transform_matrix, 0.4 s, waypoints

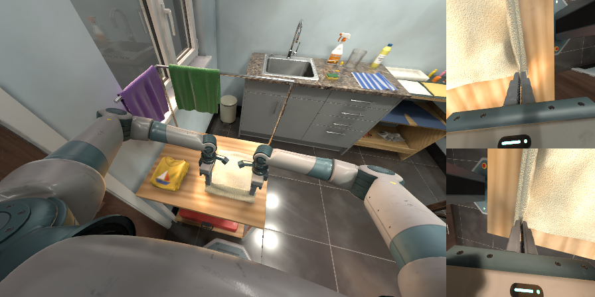R 450 -55 874, -22 0 -97, 97 1 -22, 4. L 449 180 873, -23 0 -97, -97 0 23, 5. Base. Head 14 52. Camera 129 19 1620, 59 15 -79, 24 -97 0
right matrix: -0.006 0.974 -0.225 0.450 1.000 0.006 -0.001 -0.055 0.001 -0.225 -0.974 0.874; gripper: 0.004
left matrix: 0.004 -0.973 -0.230 0.449 -1.000 -0.004 -0.001 0.180 0.000 0.230 -0.973 0.873; gripper: 0.005
base: 0.000 0.000 0.000
head: 0.246 0.907

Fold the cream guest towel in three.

right matrix: -0.003 0.955 -0.295 0.484 1.000 0.005 0.005 -0.055 0.007 -0.295 -0.955 0.854; gripper: 0.000
left matrix: 0.005 -0.955 -0.297 0.484 -1.000 -0.006 0.004 0.180 -0.005 0.297 -0.955 0.853; gripper: 0.000
head: 0.249 0.907
